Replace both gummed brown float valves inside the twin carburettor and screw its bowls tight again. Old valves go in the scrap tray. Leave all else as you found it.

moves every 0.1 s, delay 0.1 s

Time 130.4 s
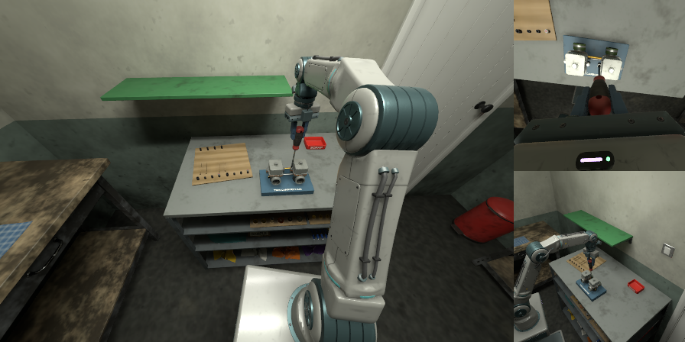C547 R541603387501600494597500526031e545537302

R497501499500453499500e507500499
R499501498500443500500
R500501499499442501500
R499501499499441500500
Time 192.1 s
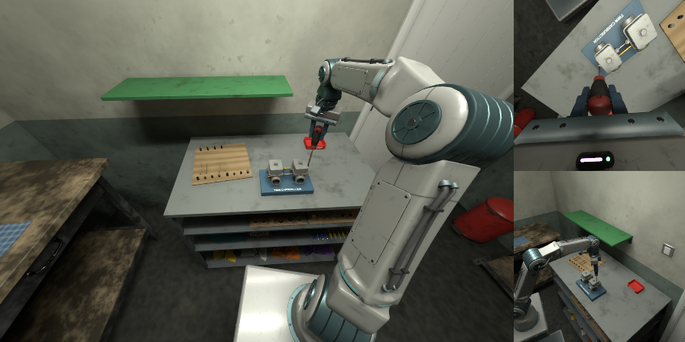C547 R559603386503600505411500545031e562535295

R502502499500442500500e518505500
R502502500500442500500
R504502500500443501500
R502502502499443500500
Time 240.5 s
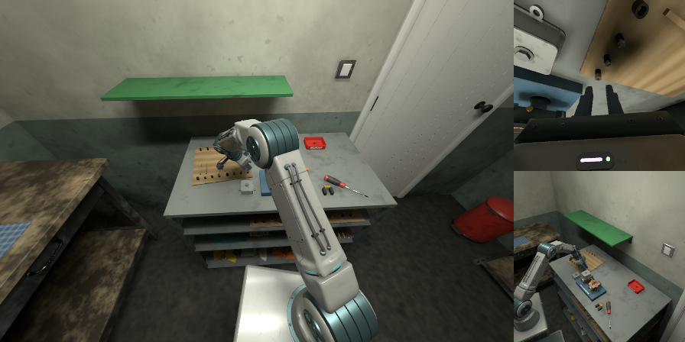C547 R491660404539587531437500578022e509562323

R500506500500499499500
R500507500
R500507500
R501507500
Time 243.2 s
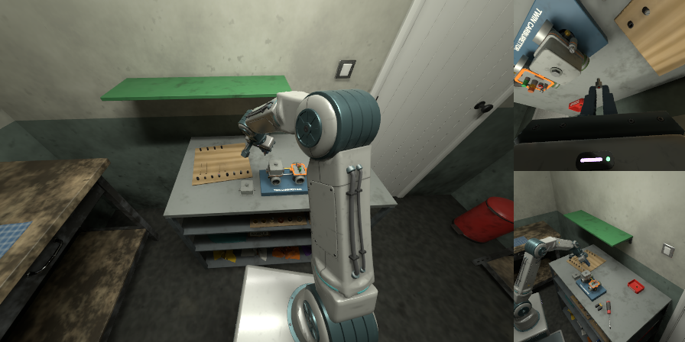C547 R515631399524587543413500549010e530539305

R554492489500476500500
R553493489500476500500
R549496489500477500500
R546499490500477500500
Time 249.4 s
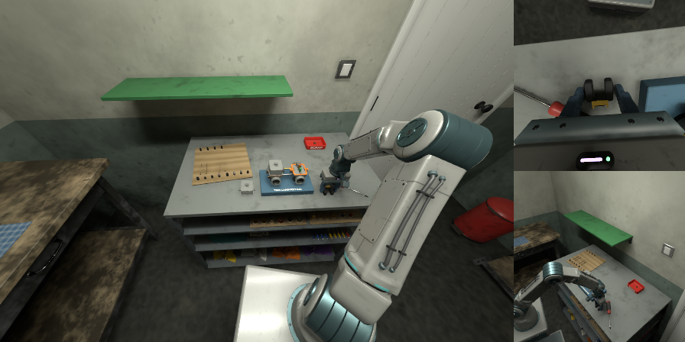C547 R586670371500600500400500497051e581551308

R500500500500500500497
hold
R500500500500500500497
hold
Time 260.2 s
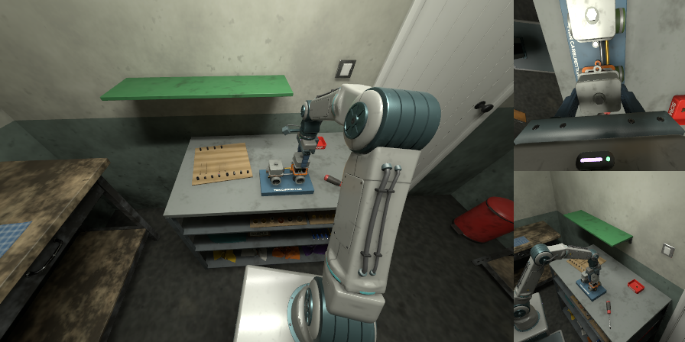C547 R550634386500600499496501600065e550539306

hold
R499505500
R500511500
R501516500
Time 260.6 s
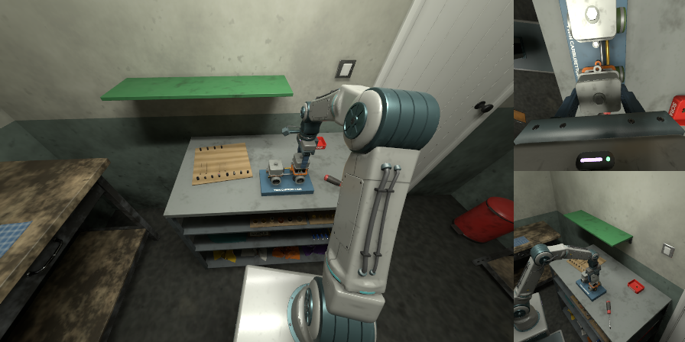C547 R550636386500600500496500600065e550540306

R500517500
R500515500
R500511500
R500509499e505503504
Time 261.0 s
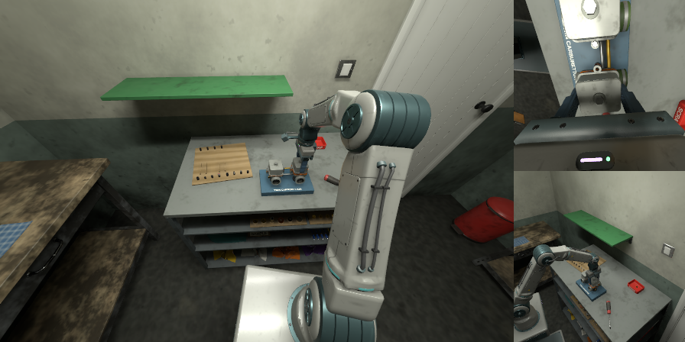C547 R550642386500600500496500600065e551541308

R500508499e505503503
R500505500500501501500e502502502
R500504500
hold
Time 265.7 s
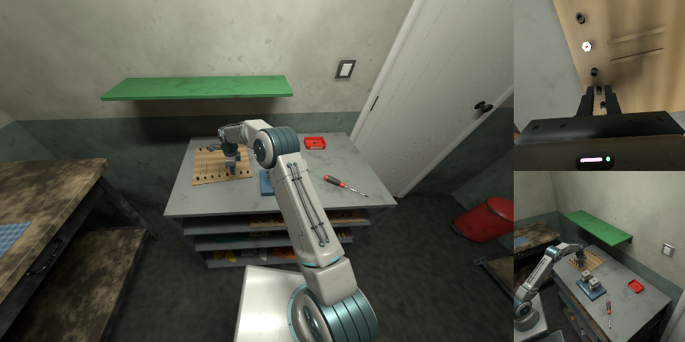C547 R470666400500600500496500600018e513571332

hold
hold
hold
hold
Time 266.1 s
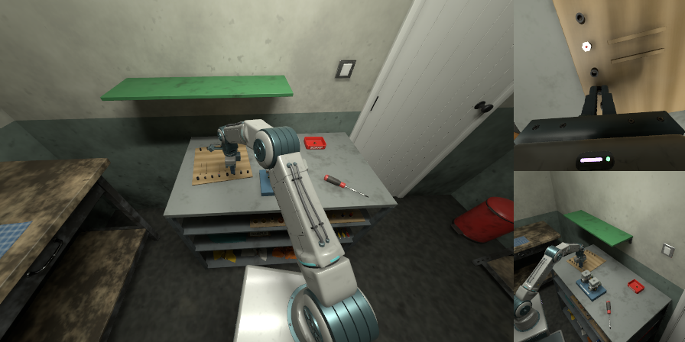C547 R470666400500600500496500600007e513571332

hold
hold
hold
R500496499
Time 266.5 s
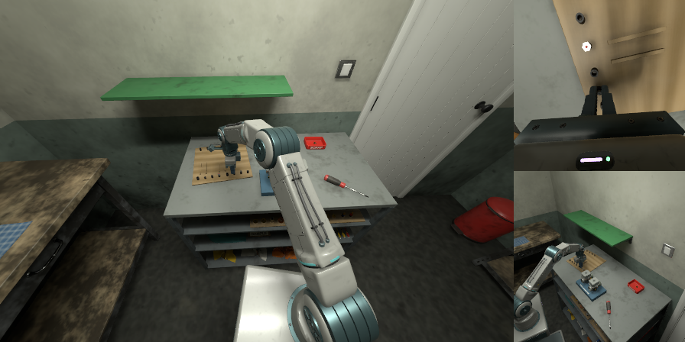C547 R470666400500600500496500600007e513571332

R500492500
R500487500
R501483500
R501474500
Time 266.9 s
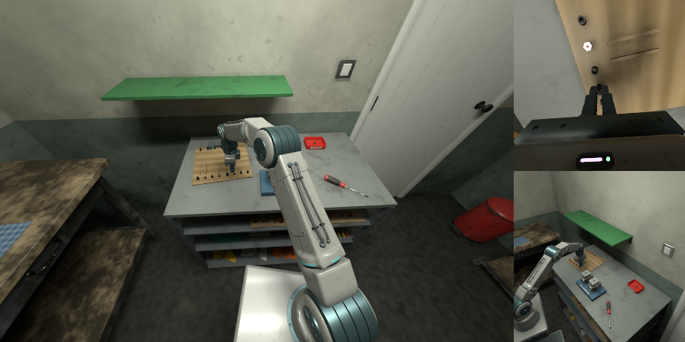C547 R470662400500600500496500600007e513570331

R500464500
R500450500
R502441499
R510439498
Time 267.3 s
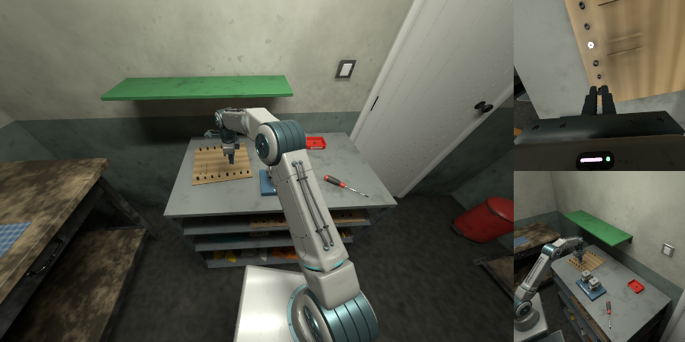C547 R471645400500600500496500600007e514564327

R522446496
R540463492
R554480489e534471482
R561493488
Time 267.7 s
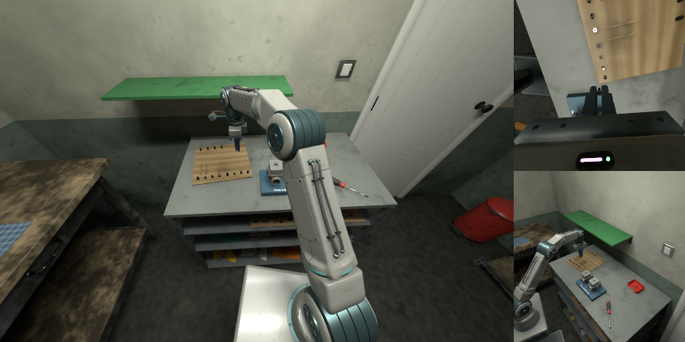C547 R483625398500600500496500600007e520554321

R562498488
R562500487
R563500487
R563500487500500501500
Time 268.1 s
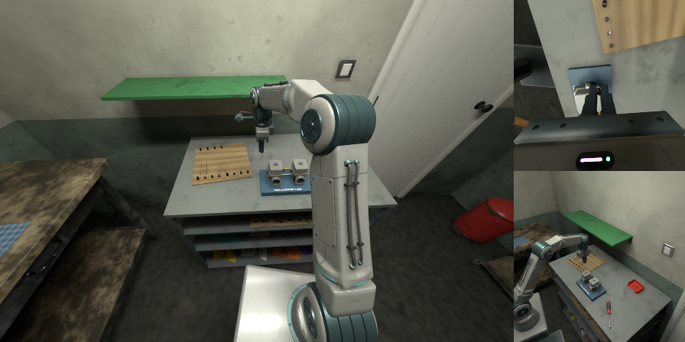C547 R509624392500600500496500600007e534543312

R562501488
R558510489
R549521490499500500500
R531528494
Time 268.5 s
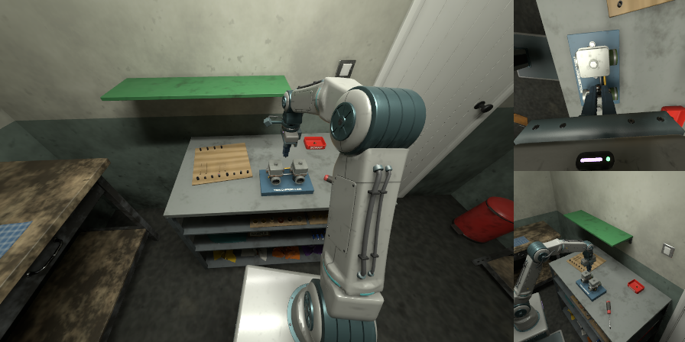C547 R534627387498600500496500600007e544538305

R513528497
R503518499e505504505
R500506500
hold
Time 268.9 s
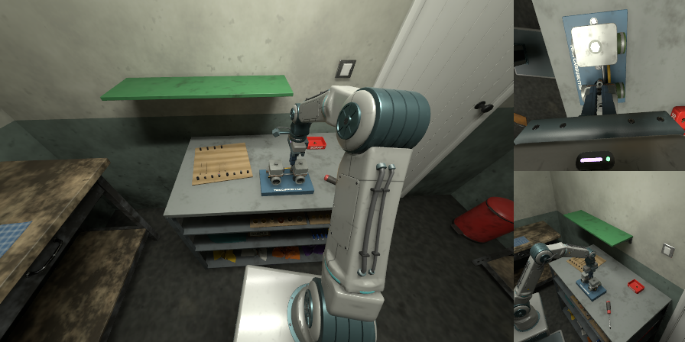C547 R540636385499600499496501600007e548539306

hold
R500504500502500500500
R500508500503500500500
R500511500
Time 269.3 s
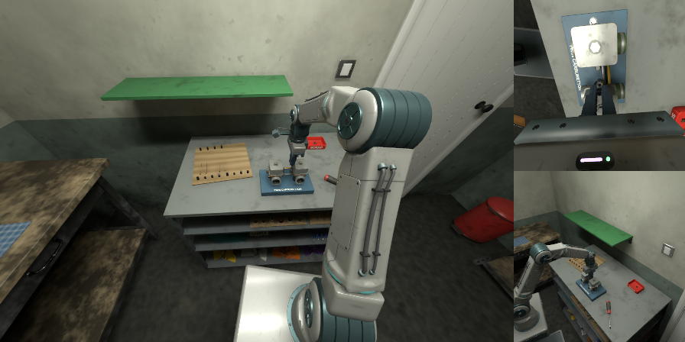C547 R540637385499600501496499600007e548539306

R500512500
R500511500
R500508500
R500507500
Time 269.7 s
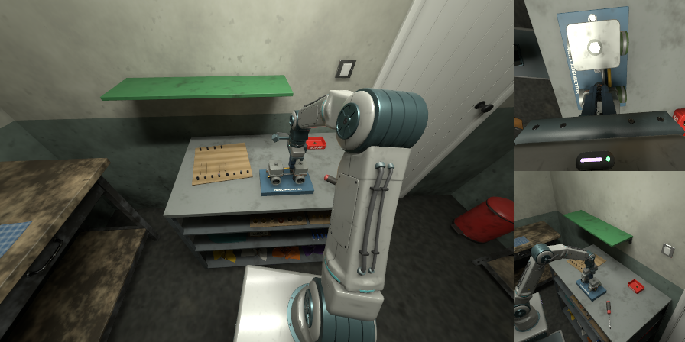C547 R540642385499600502496498600007e548540308

R500507500
hold
R500501500
hold
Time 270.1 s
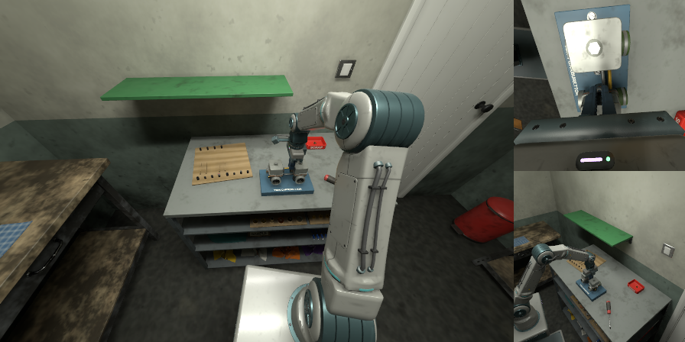C547 R540644386499600502496498600007e548541308

hold
R500501500500500500511
hold
hold
hold
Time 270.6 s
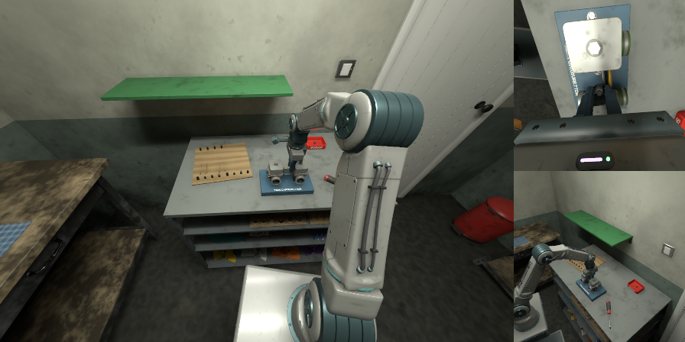C547 R540644385499600502496498600018e548541308

R500493500
R500482500
R500477500
R500481499
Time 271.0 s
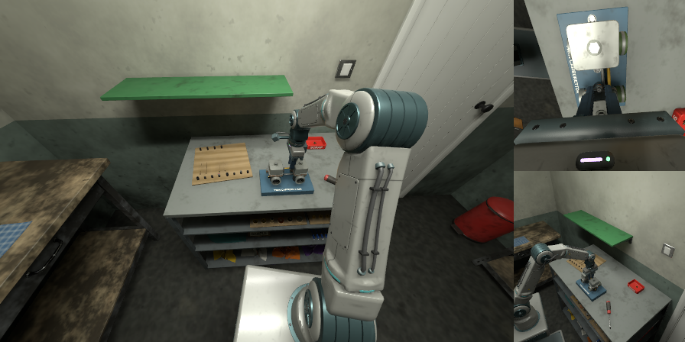C547 R540639385499600502496498600018e548540307

R497483501500497500500
R490480503500492500500
R475483506500482500500
R457494510500469499500
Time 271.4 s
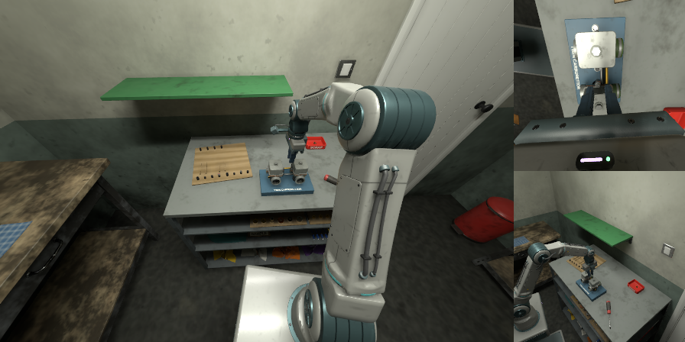C547 R535631387498600502483498598018e546538305

R446503513499460499500
R443505514499457499500
R444504514500457500500
R443504514500457500500e487521526
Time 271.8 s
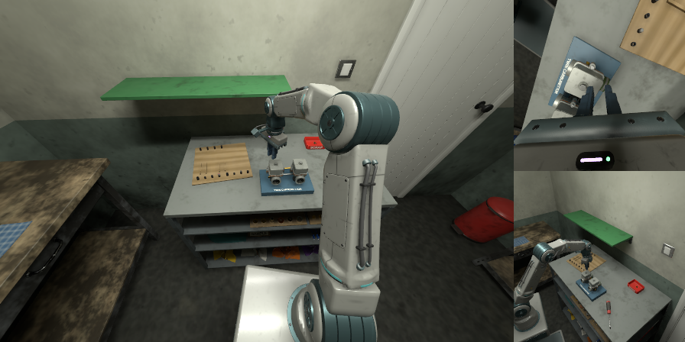C547 R515632392499600500435499576018e542543311

R444505514500457499500
R446507514500458499500
R451513511500461500500
R459522509500467500500
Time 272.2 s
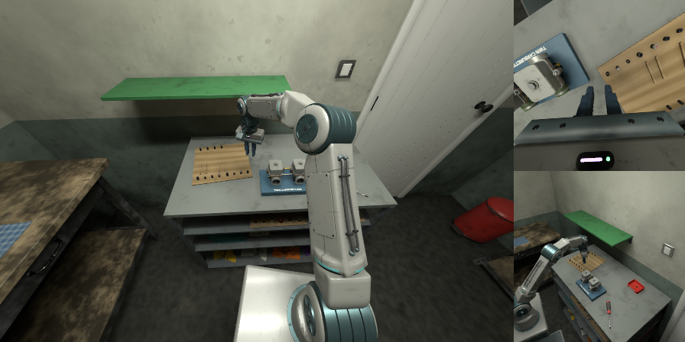C547 R489636398500600499401500516018e533556325

R472536507500477500500
R484551504501489500500
R493554502
R498545501
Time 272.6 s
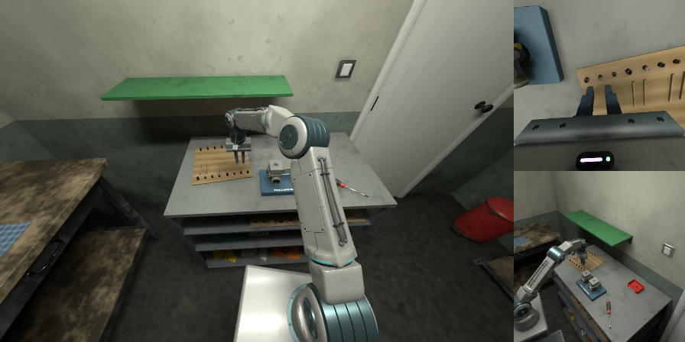C547 R481652400501600499400501495018e528564331

R500529500
R501513500
hold
R500499500
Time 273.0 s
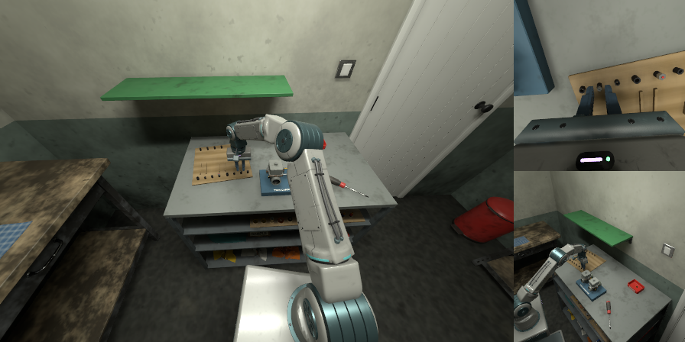C547 R480663401501600500400501495018e527569334

hold
R500501500
R500504500
R500507500
R500509500e503506504
R500507500e503506504
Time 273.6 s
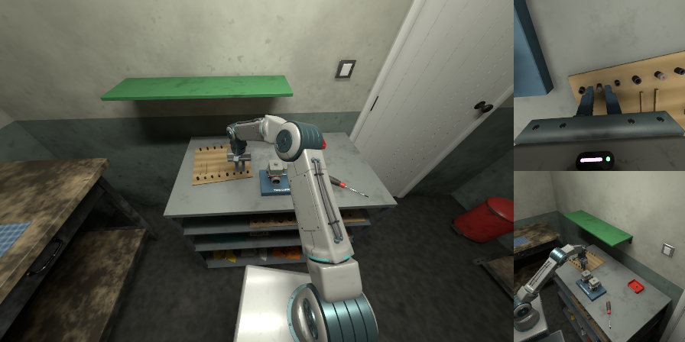C547 R480664401500600500400500495018e527570335

R501504500e501503502
Re500500501
hold
R501500500499500500482
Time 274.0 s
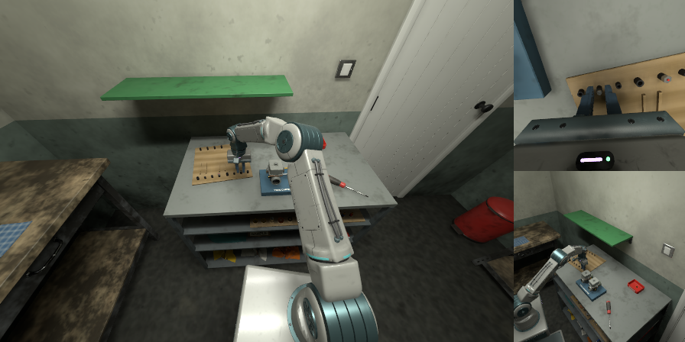C547 R480666401501600500400501495018e527571336

hold
hold
hold
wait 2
R500496500
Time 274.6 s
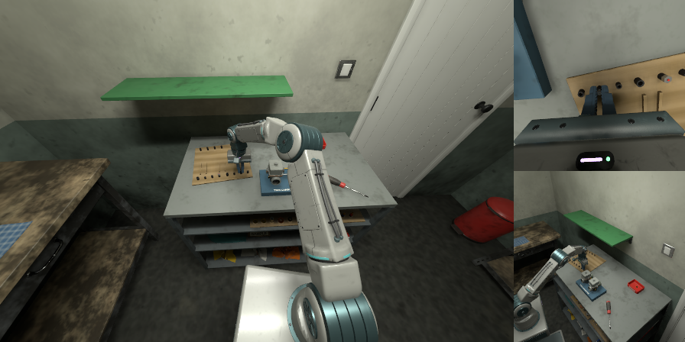C547 R480666400501600499400500495007e528571336

R500491500
R500487500
R500483500
R500474500
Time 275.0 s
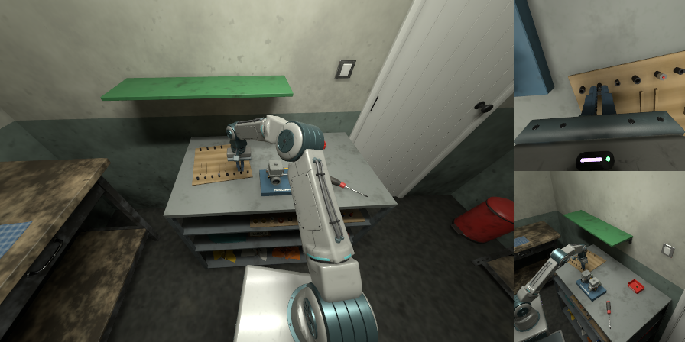C547 R480662401501600499400500495007e528570335

R500463500
R500451500
R501442500
R509441498500498500500
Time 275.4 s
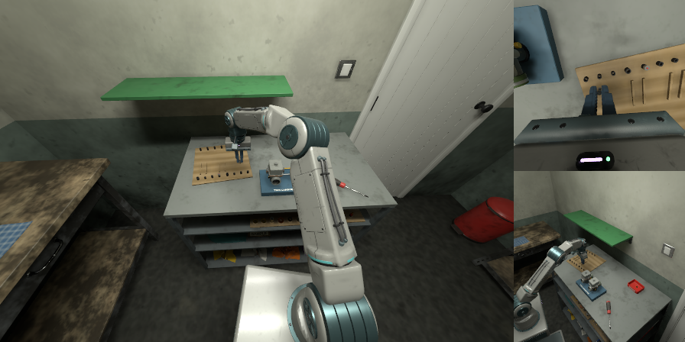C547 R480642401500600499400500495007e528562330

R520446497500494500500
R537462494500481500500
R551479492500469500500
R559492490500464501500e545481483
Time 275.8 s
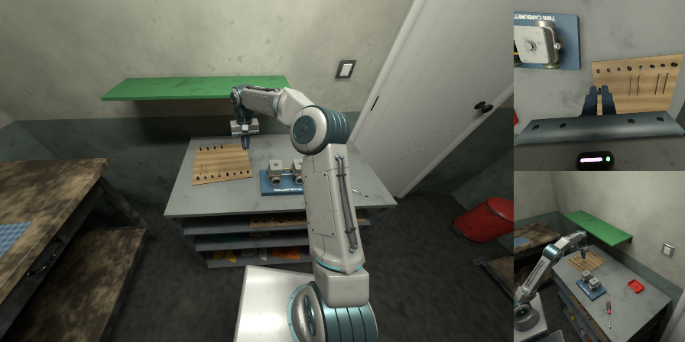C547 R495625398500600500405500470007e538553323

R561498489500464501500e546484482
R562500489500465500500e543487481
R562500489501465500500
R562500490501465500500
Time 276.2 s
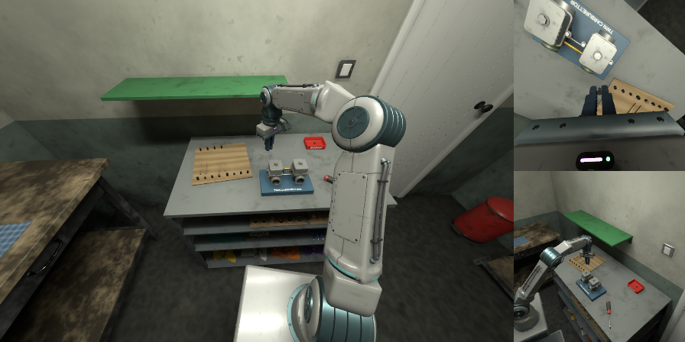C547 R517624394499600500428500431007e552548317

R562500489500465500500
R562500489500464500500
R561502490500465500500
R556511491500468500500e535506488
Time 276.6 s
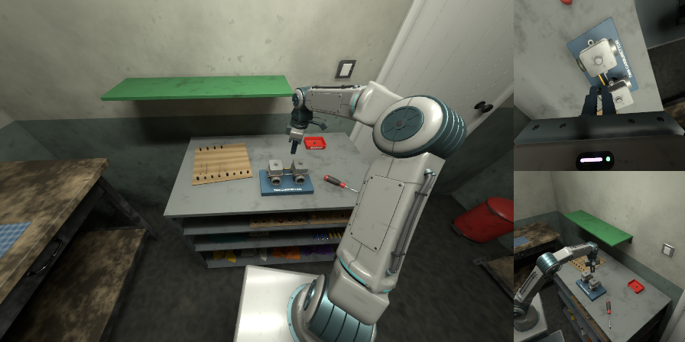C547 R544624389498600500472500404007e568544308

R546522492500472500500
R529529495500483500500
R512527498500494500500
R502517500
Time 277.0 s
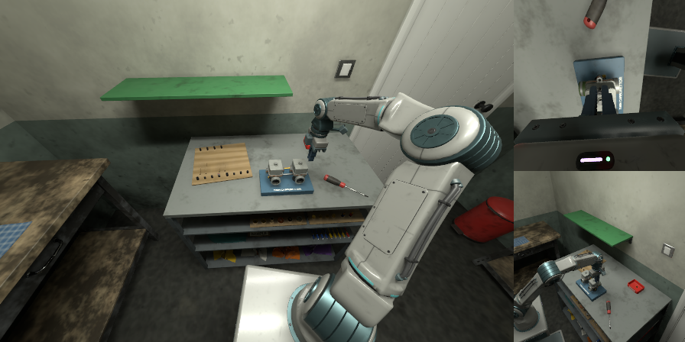C547 R560635386498600500504500400007e581548305

R500506500
hold
hold
R499501500500500498500
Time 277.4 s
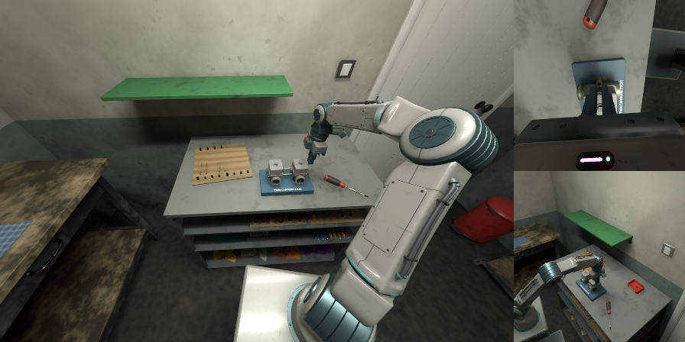C547 R561636386498600500504500400007e581549305

R499503500501500496500
R499509500
R500515500
R501515500
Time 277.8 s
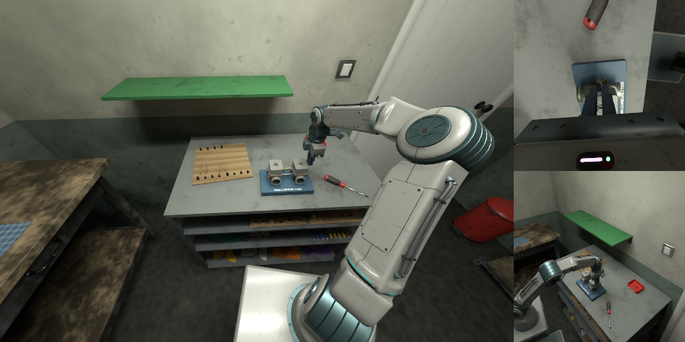C547 R560639386501600501504500400007e580548306

R500511500
R499508500
R500507500
R500504500
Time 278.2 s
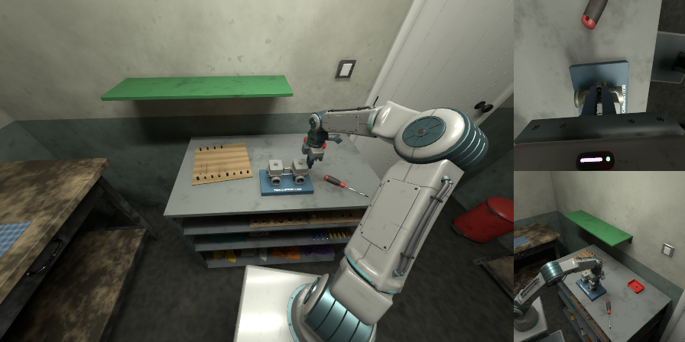C547 R560644386501600501504500400007e580550308

hold
hold
R500501499500500500511
hold
hold
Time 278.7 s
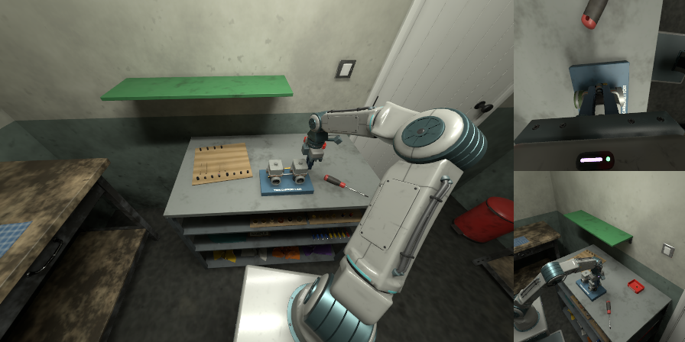C547 R560644386501600501504500400018e580550308

hold
R500494500
R500483500
R500477500
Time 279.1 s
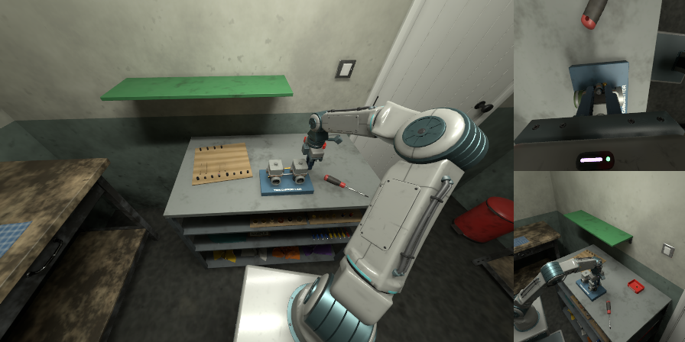C547 R560643386501600500504500400018e580550307

R500480500
R496485500
R489486500
R476488499
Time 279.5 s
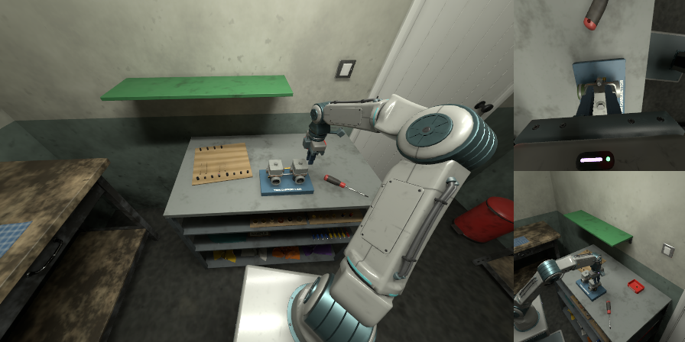C547 R559635386501600501504501400018e578547305

R460494498499500501500
R450498497
R448500497e483501511
R458505497500500501500e488503511
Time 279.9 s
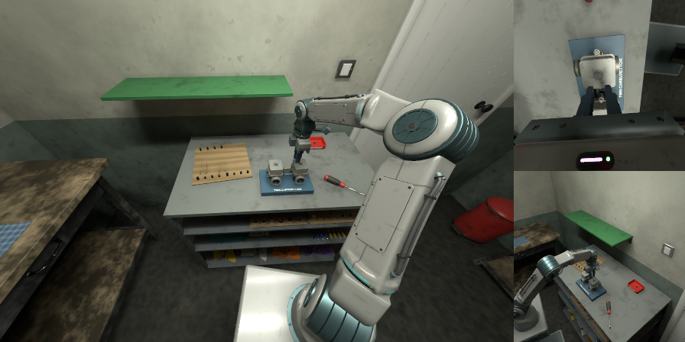C547 R539632385501600500504500400018e571545308

R476513499
R490514500
hold
hold
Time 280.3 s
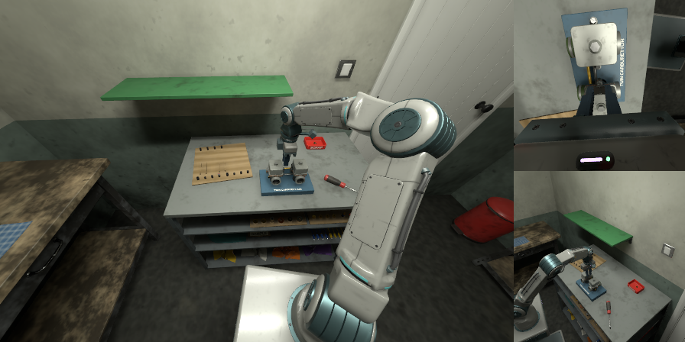C547 R532637385500600500504500400018e569547311

hold
hold
R500505500
R500510500
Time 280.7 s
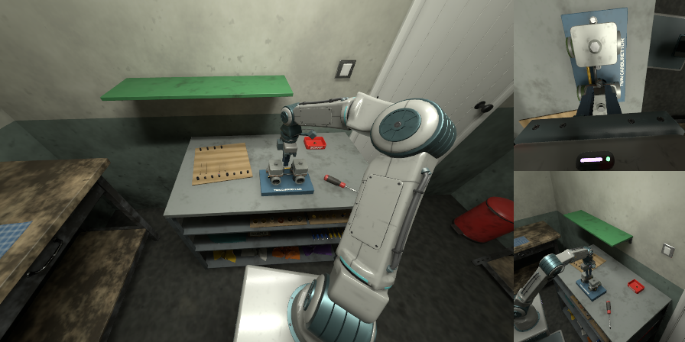C547 R532637385500600500504500400018e569547311

R500514500
R500514500
R500512500
R500509500
